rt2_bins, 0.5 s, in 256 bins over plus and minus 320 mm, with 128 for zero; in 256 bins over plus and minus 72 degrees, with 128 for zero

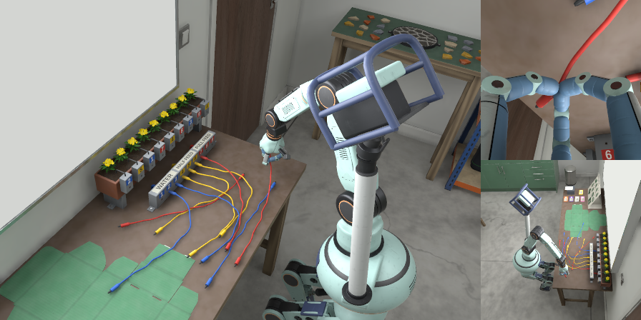R 361 -216 60, 8 -14 -99, 85 53 0, 0, tips 0 -12 133, 6 3 134, -4 3 134. Base. Camera -55 1090 1228, 29 -70 -65, -89 -44 8

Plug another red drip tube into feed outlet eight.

0 157 133 128 126 126 183 244 128 128 128 128 128 127 128 128 127 128 128 128
